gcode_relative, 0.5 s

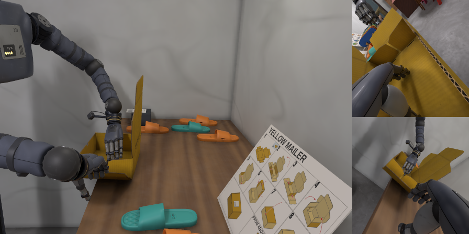R 513 -275 111, 8 37 -92, -18 92 36, 58, tips 15 11 125, 21 83 125, 4 83 125, -12 84 122, -28 85 109. L 431 135 14, 16 0 -99, -17 98 -2, 96, tips 14 14 122, 21 -106 124, 3 -107 125, -12 -107 122, -28 -105 102. Base. Camera 838 -965 529, -13 95 -28, 99 15 4

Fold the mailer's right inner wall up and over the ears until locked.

T1 G91 G1 X0.1 Y5.4 Z-68.3 A-0.4 B-1.1 C1.0 S57.7
T2 G91 G1 X-0.3 Y0.1 Z-0.4 A0.0 B0.0 C0.0 S90.3
T2 M100 (thumb) -0.3 -1.0 0.3
T2 M100 (middle) 1.1 0.7 0.4
